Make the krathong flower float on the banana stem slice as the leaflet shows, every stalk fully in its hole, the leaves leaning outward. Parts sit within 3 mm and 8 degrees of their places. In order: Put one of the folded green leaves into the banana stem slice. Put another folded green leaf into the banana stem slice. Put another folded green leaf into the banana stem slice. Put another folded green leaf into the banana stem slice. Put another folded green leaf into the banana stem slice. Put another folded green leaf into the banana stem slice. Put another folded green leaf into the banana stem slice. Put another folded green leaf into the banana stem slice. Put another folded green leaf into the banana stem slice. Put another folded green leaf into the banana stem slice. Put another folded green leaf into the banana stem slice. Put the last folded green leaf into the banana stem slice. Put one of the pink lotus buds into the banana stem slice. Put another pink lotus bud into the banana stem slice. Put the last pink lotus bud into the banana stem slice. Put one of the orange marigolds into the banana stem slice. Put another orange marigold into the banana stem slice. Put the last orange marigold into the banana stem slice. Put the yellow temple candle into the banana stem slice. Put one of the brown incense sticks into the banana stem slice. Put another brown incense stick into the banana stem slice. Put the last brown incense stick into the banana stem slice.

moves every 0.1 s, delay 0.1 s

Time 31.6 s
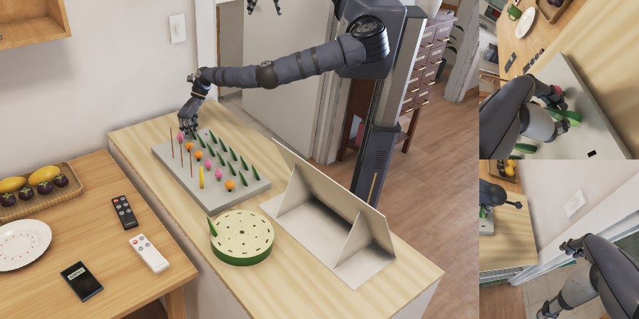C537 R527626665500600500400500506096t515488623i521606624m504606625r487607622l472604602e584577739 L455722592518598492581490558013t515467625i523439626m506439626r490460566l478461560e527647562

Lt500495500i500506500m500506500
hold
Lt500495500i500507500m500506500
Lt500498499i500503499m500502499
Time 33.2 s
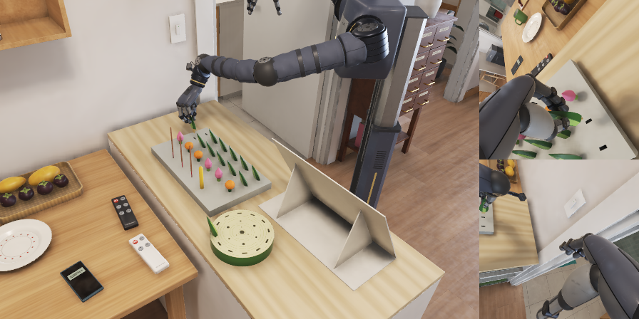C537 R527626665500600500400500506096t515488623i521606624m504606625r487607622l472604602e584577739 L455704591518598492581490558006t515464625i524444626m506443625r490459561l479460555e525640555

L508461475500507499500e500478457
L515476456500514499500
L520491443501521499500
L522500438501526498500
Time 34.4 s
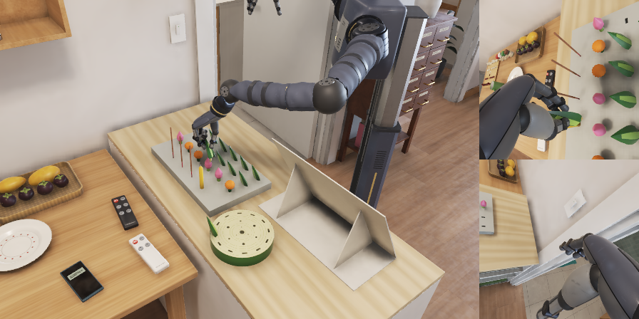C537 R527626665500600500400500506096t515488623i521606624m504606625r487607622l472604602e584577739 L479697523505598479590486458006t515464625i524444626m506443625r490459561l479460555e566627486

L519504445500527500500
L519505446499527500500
L518506447499526499500
L517509450499524499500
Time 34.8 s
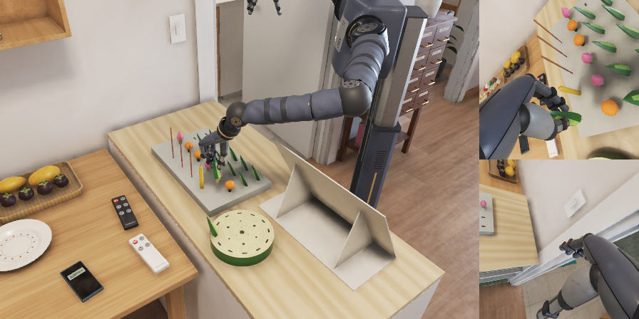C537 R527626665500600500400500506096t515488623i521606624m504606625r487607622l472604602e584577739 L487699500497597477567485428006t515464625i524444626m506443625r490459561l479460555e577625481

L516513456500520499500
L513517464500514500500
L509520474500508500500
L506521486
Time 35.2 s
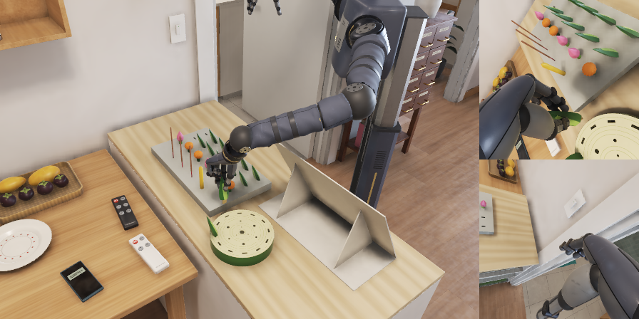C537 R527626665500600500400500506096t515488623i521606624m504606625r487607622l472604602e584577739 L492706484493597479550485415006t515464625i524444626m506443625r490459561l479460555e578628481

L503519495499501500500
L500511499
L500504500
hold
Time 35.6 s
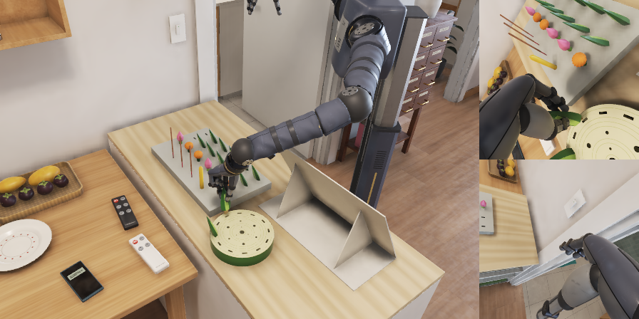C537 R527626665500600500400500506096t515488623i521606624m504606625r487607622l472604602e584577739 L493711482492597478549485414006t515464625i524444626m506443625r490459561l479460555e577630482

hold
L501502500499500498500
L502504500499500496500
L501504500
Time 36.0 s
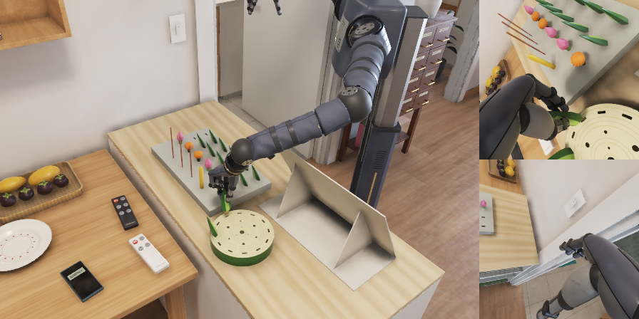C537 R527626665500600500400500506096t515488623i521606624m504606625r487607622l472604602e584577739 L493712482495597477549482415006t515464625i524444626m506443625r490459561l479460555e576630483

L499503500
L499502501
L500502500
L500503500
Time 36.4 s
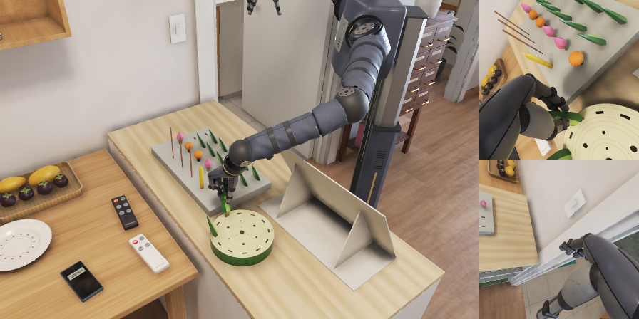C537 R527626665500600500400500506096t515488623i521606624m504606625r487607622l472604602e584577739 L493713482496597477549482415006t515464625i524444626m506443625r490459561l479460555e575631483

L499503500
L499503500
L500504500
hold
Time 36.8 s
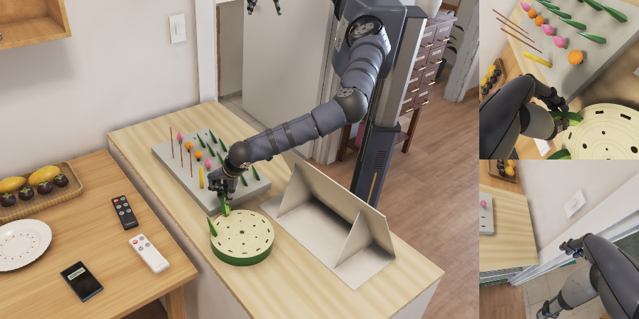C537 R527626665500600500400500506096t515488623i521606624m504606625r487607622l472604602e584577739 L493715482496597477549482415006t515464625i524444626m506443625r490459561l479460555e574631483

hold
hold
L500504500e496499501
L500509500
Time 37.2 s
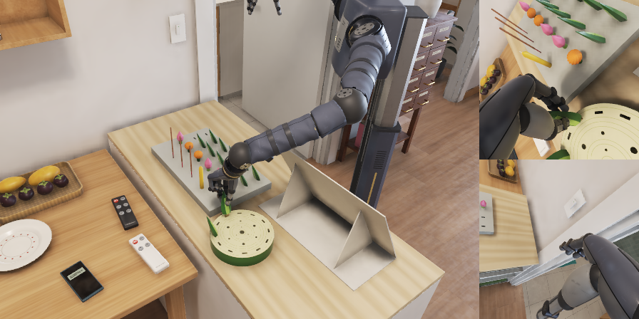C537 R527626665500600500400500506096t515488623i521606624m504606625r487607622l472604602e584577739 L493716482496597477549482415006t515464625i524444626m506443625r490459561l479460555e574631484

L500511500
L500509500
L500505500
hold
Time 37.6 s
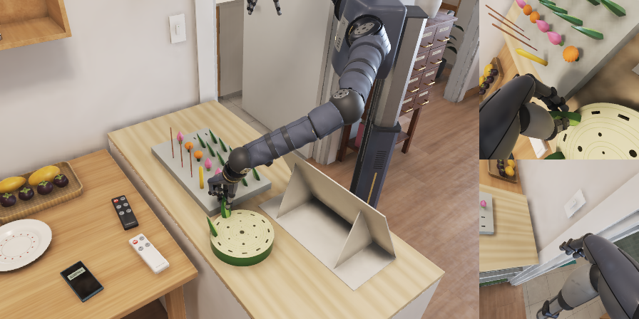C537 R527626665500600500400500506096t515488623i521606624m504606625r487607622l472604602e584577739 L493719482496597477549482415006t515464625i524444626m506443625r490459561l479460555e572633484

hold
hold
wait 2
L501499500t500497499i500501499m500501500
Lt500499500i500500501m500501500
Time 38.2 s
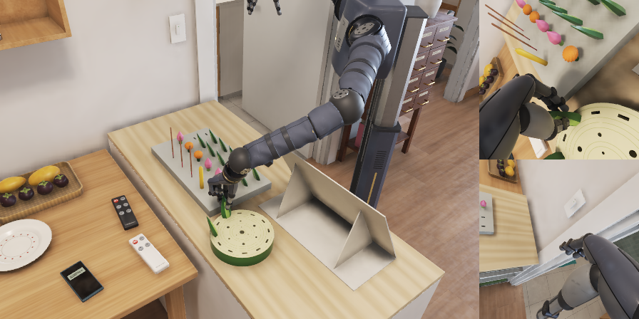C537 R527626665500600500400500506096t515488623i521606624m504606625r487607622l472604602e584577739 L493719482496597477549482415006t515465625i524444626m506443625r490459561l479460555e573633484

L500498500t500502500i500498500m500498500
L499496500t500503500i500497500m500497500
L499492501t500504500i500496500m500496500
L498487503t500505500i500493500m500494500r500500501l500500501
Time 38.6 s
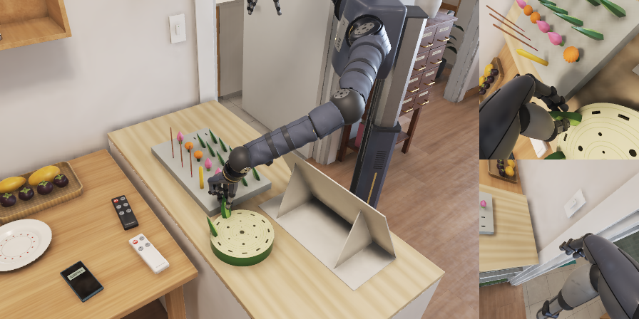C537 R527626665500600500400500506096t515488623i521606624m504606625r487607622l472604602e584577739 L493718482496597477549482415012t515467625i524441626m506440625r490459561l479460555e573632484

L498482504m500496500r500500502l500500502
L497477505l500501503
L496469507r500500502
L496463511500497500500r499500502
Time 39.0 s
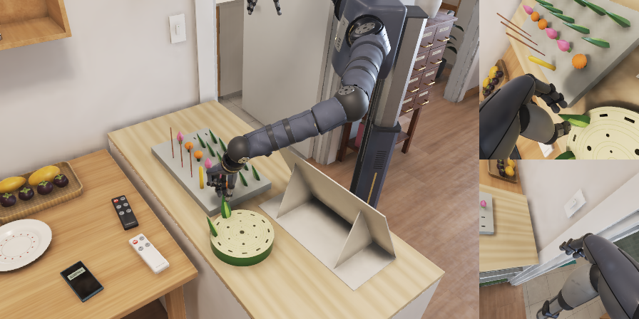C537 R527626665500600500400500506096t515488623i521606624m504606625r487607622l472604602e584577739 L491708484496597477549482415020t515471625i524435626m506436625r491459563l479461558e575628482

L498468521501487500500l500500501
L502477531501477500500r500500502
L504487535500471501500
L505494534501470501500r500501501
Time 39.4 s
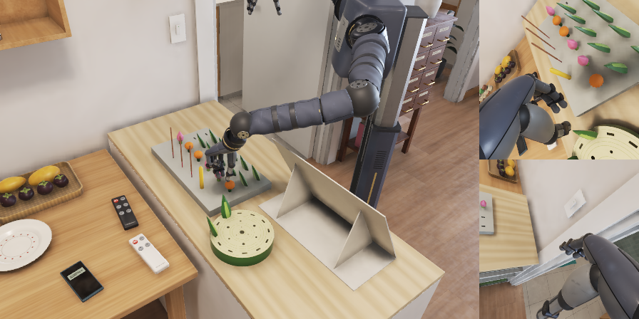C537 R527626665500600500400500506096t515488623i521606624m504606625r487607622l472604602e584577739 L492697496502597477571483432020t515471625i524435626m506436625r490459566l478461559e581623480

L506499533501470501500
L506501532501470501500
L506502532500470502500
L506503533500469502500
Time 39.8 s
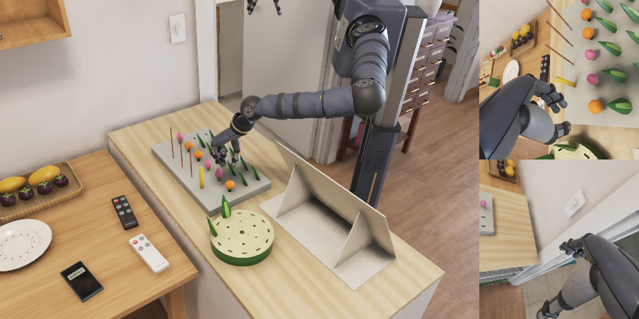C537 R527626665500600500400500506096t515488623i521606624m504606625r487607622l472604602e584577739 L495697510509598480594485469020t515471625i524435626m506436625r490460566l478461559e582623480

L506503534500468502500e482505506
L506503534500467502500e476507509
L506503533499467502500e471509512
L507506533499468501500
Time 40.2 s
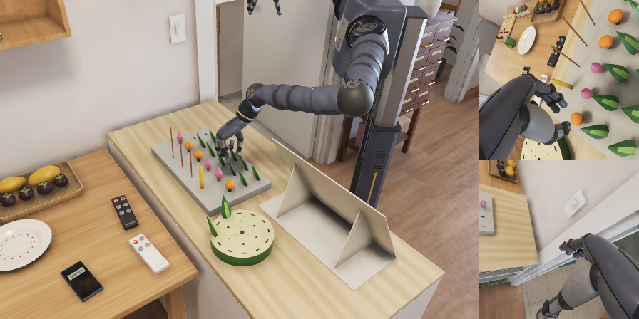C537 R527626665500600500400500506096t515488623i521606624m504606625r487607622l472604602e584577739 L498699524515598485598487515020t515471625i524435626m506436625r490460566l478461559e573626483

L508510532499469501500
L509514532499469501500
L509518526499476500500
L509521518500487500500
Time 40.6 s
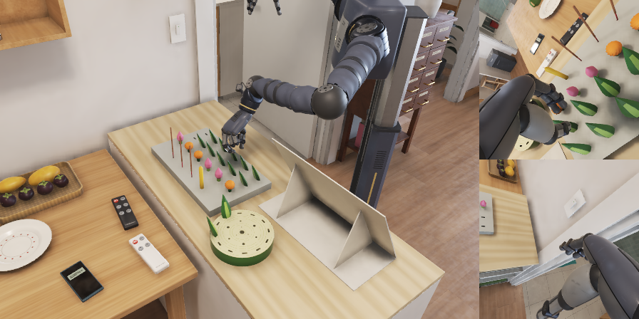C537 R527626665500600500400500506096t515488623i521606624m504606625r487607622l472604602e584577739 L501704538518598491584489554020t515471625i524435626m506436625r490460566l478461559e560634491

L507517510500494500500
hold
hold
hold
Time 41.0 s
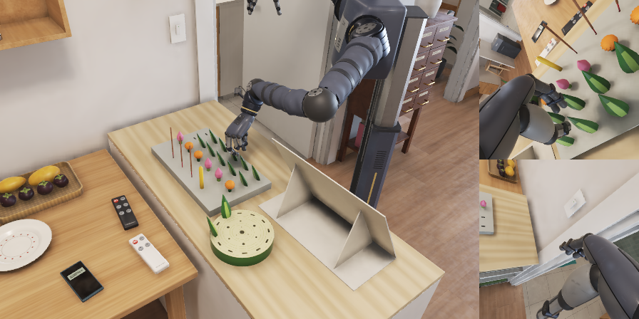C537 R527626665500600500400500506096t515488623i521606624m504606625r487607622l472604602e584577739 L503709540519598492581490558020t515471625i524435626m506436625r490460566l478461559e558637494

L501507501t500497500i500503500m500502500
L503515502t500495499i500504499m500502499
L506521503t501488497i499507498m500505498r500499498l501500499
L506521504t500496499i500503499m500502499r500499500l501500500
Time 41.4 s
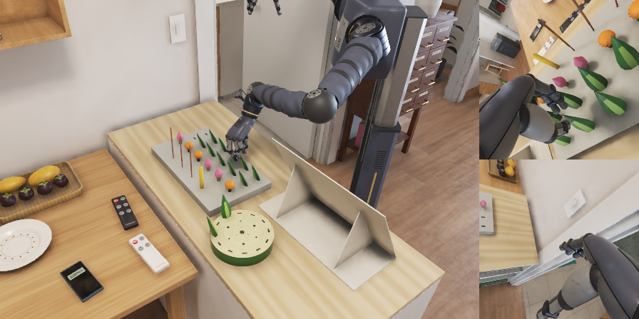C537 R527626665500600500400500506096t515488623i521606624m504606625r487607622l472604602e584577739 L504714541519598492581489558012t515466624i524439625m506438624r490460566l478461559e557639494

L506519504t500502501i500500501m500500501
L505516504r500500501e497504504
L504512503
L502507502t500501500
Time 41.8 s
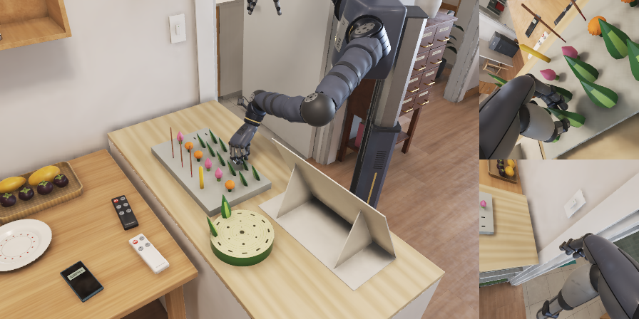C537 R527626665500600500400500506096t515488623i521606624m504606625r487607622l472604602e584577739 L506721543519598492581489558013t515467625i524439626m506438625r490459566l479461559e557642496

hold
hold
hold
Lt500496500i500506500m500505500
Lt500495500i500507500
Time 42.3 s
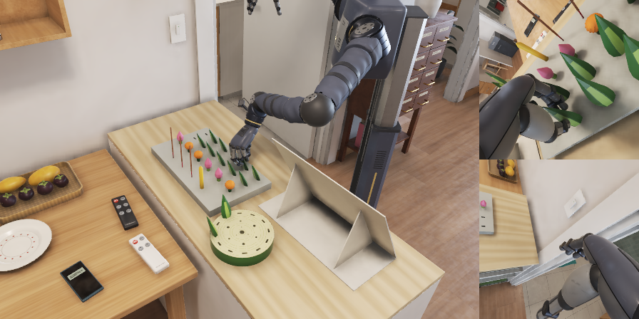C537 R527626665500600500400500506096t515488623i521606624m504606625r487607622l472604602e584577739 L507722543519598492581489558013t515467624i524439626m506439625r490459566l479461559e557642496

Lt500495500i500507499m500506500
Lt500499500i500503499m500501500
Lt500495498i499503498m500502498r500500499
Li499503499r500500497l500500498
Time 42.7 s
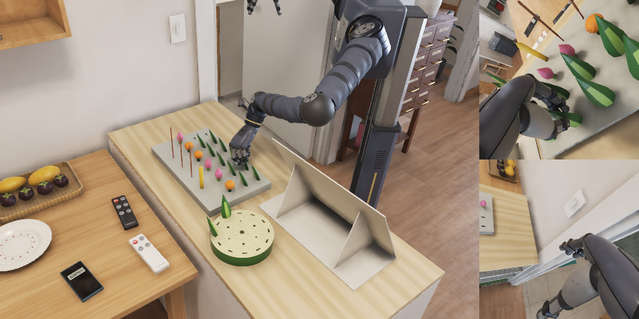C537 R527626665500600500400500506096t515488623i521606624m504606625r487607622l472604602e584577739 L507722543519598492581489558007t515466625i524445626m507443626r490459566l479461559e557642496

Lt501495498m500502499
L500498500t501496499r500500497l500500498
L500495500
L500491500
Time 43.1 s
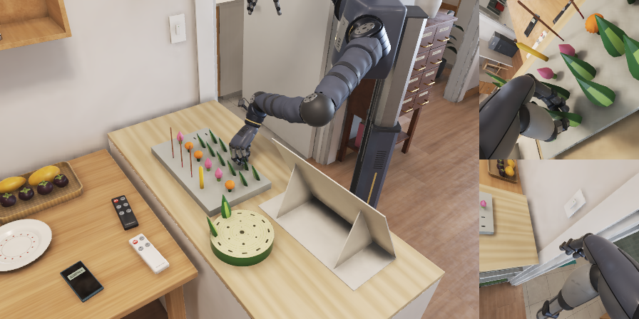C537 R527626665500600500400500506096t515488623i521606624m504606625r487607622l472604602e584577739 L507721543519598492581489558006t515465624i524445626m507443625r490460563l479461557e557642496

L500489500
L500484500
L500479500
L500469499
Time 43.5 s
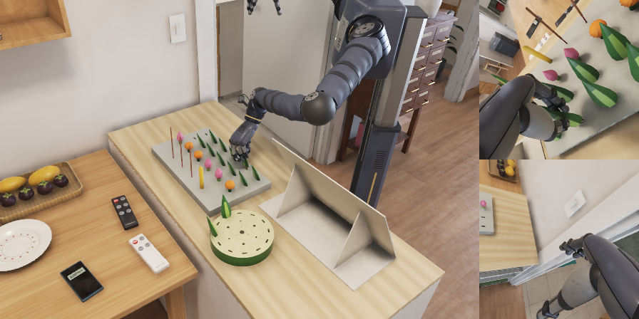C537 R527626665500600500400500506096t515488623i521606624m504606625r487607622l472604602e584577739 L507715543519598492581490558006t515465625i524445626m507443625r490460562l479461557e557639495

L500462497
L498462482500499500500
L496466463500497499500
L494476447501494499500
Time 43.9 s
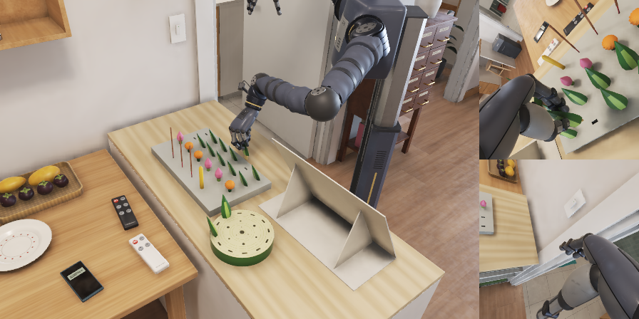C537 R527627665500600500400500506096t515488623i521606624m504606625r487607622l472604602e584577739 L506700538518598492580490559006t515465625i524445626m507443625r490460562l479461557e563632489

L493486438501492499500e532481480
L493493434501492499500e530484484
L492495434501492500500e526487488
L492496435501491500500
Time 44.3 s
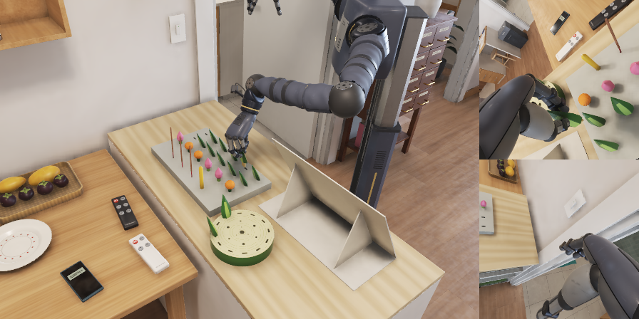C537 R527626665500600500400500506096t515488623i521606624m504606625r487607622l472604602e584577739 L503695511521598496573487567006t515465625i524445626m507443625r490460562l479461557e576625482

L493496435501491499500
L493496435501492499500
L493497434500492500500
L492497434500491500500
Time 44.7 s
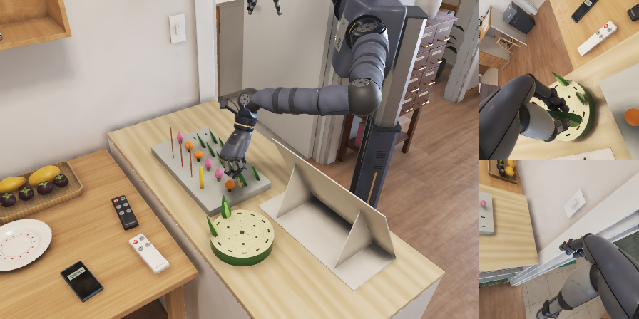C537 R527626665500600500400500506096t515488623i521606624m504606625r487607622l472604602e584577739 L500693483522597501564485576006t515465625i524445626m507443625r490460562l479461557e581623480

L493497434500491500500
L493499436501492500500
L493504438501492500500
L493514447500494500500e478506508
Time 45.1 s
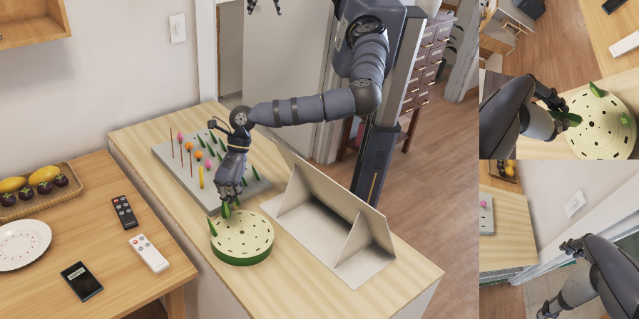C537 R527626665500600500400500506096t515488623i521606624m504606625r487607622l472604602e584577739 L497692455523597506553483583006t515465625i524445626m507443625r490460562l479461557e578624481

L495525460499497500500
L496531478499499501500
L499535493
L500531501
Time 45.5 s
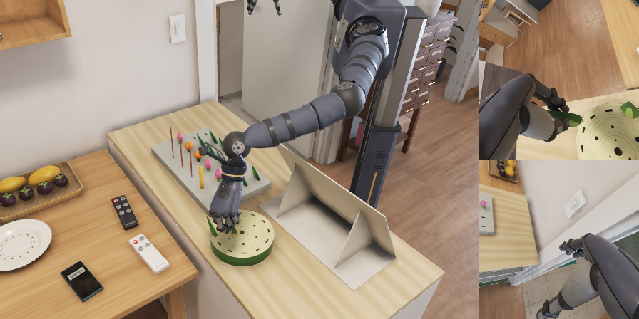C537 R527626665500600500400500506096t515488623i521606624m504606625r487607622l472604602e584578739 L496703441522597507549483585006t515465625i524445626m507443625r490460562l479461557e570629485

L500524501
L500513501
L500504501
hold
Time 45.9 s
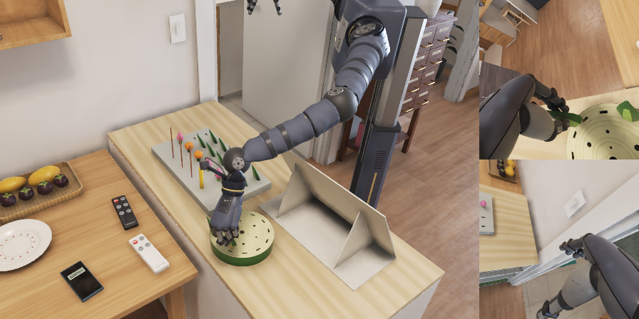C537 R527626665500600500400500506096t515488623i521606624m504606625r487607622l472604602e584578739 L496711441522597506549483585006t515465625i524445626m507443625r490460562l479461557e568632486

hold
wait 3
L499500500
hold
hold
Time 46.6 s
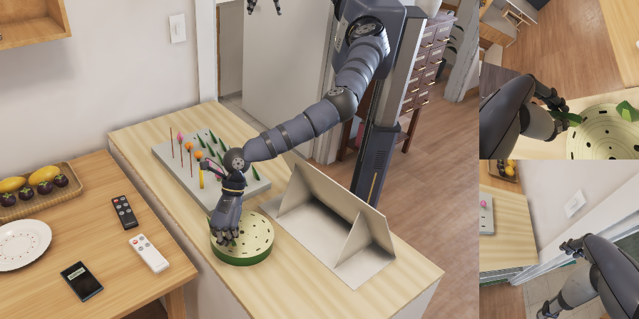C537 R527626665500600500400500506096t515488623i521606624m504606625r487607622l472604602e584578739 L495711441522597506549483585006t515465625i524445626m507443625r490460562l479461557e568632486

hold
L499502501500496501500
L499504502499492503500
L499504501499494502500
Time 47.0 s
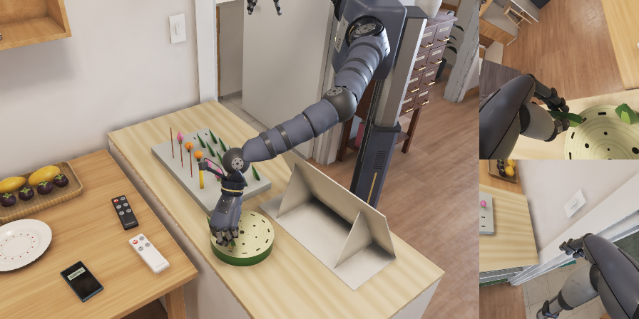C537 R527626665500600500400500506096t515488623i521606624m504606625r487607622l472604602e584578739 L495712441519598507545485588006t515465625i524445626m507443625r490460562l479461557e568632486

L500503499
L500502500
L501502500
L501502499
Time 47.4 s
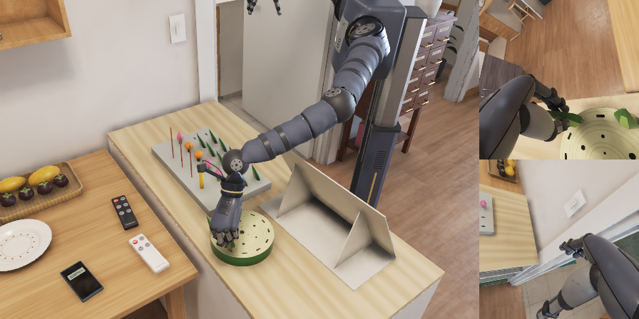C537 R527626665500600500400500506096t515488623i521606624m504606625r487607622l472604602e584578739 L495714441519598507543485589006t515465625i524445626m507443625r490460562l479461557e567633487

L501503499
L500503500
L500504501
hold
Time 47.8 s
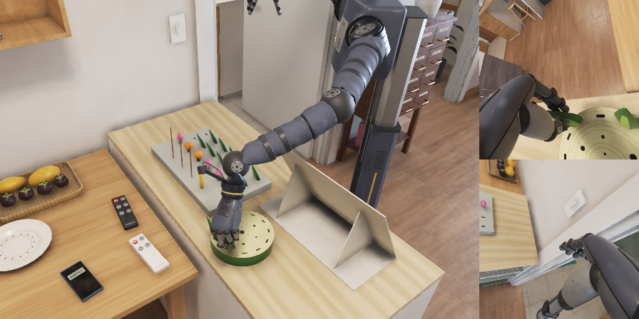C537 R527626665500600500400500506096t515488623i521606624m504606625r487607622l472604602e584578739 L495715441519598507543485589006t515465625i524445626m507443625r490460562l479461557e567634487

hold
hold
L500504500
L500509500
L500511500
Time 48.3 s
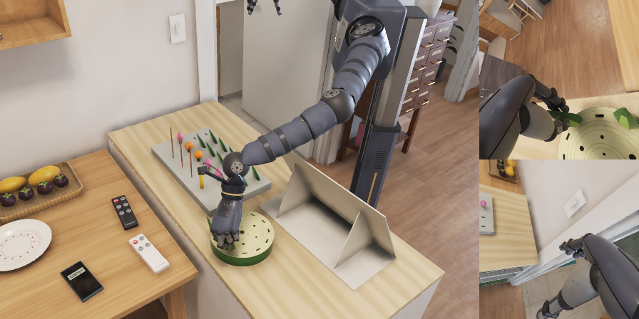C537 R527626665500600500400500506096t515488623i521606624m504606625r487607622l472604602e584578739 L495716441519598507543485589006t515465625i524445626m507443625r490460562l479461557e566635488

L500509500
L500505500
hold
hold
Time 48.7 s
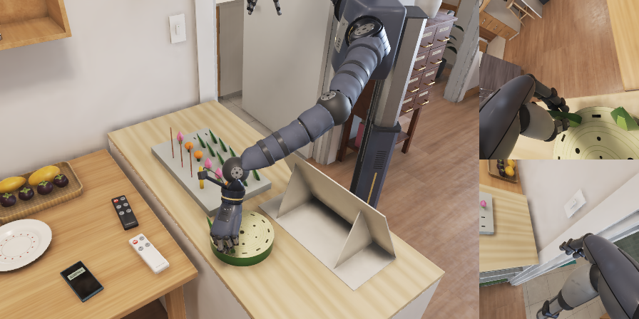C537 R527626665500600500400500506096t515488623i521606624m504606625r487607622l472604602e584578739 L495719441519598507543485589006t515465625i524445626m507443625r490460562l479461557e565636489

hold
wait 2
L500500500t501497500i500501500m500501500
L500499500t501500500i500501500m500501500
L500498500t500502500i500498500m500498500
